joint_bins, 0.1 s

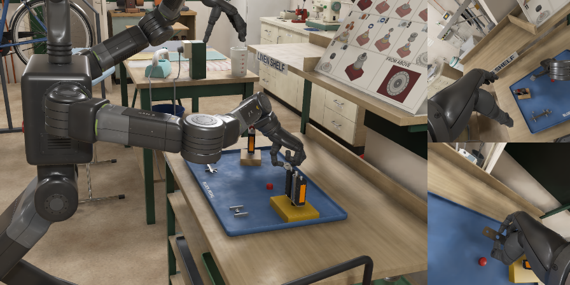R joints 87 30 -86 80 49 -74 69, 639 -159 68, 1 0 -100, 97 -24 1, 10, tips 18 29 107, 18 64 108, 6 44 65, -10 41 58, -21 40 53. L joints 116 15 -59 80 69 -113 57, 498 48 426, 0 0 -100, -100 0 0, 96, tips 15 12 123, 21 -106 124, 4 -106 125, -13 -107 122, -28 -104 102. Torso joints 264. Base. Camera 82 -1329 638, 25 90 -36, 96 -27 1

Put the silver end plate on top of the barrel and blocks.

133 138 132 134 135 128 116 0 128 128 128 128 128 128 128 128 128 127 129 127 128 129 128 128 128 128 128 128 128 128 255 128 128 128 128 128 128 128 128 128 128 128 128 128 128 128 128 128 128 128
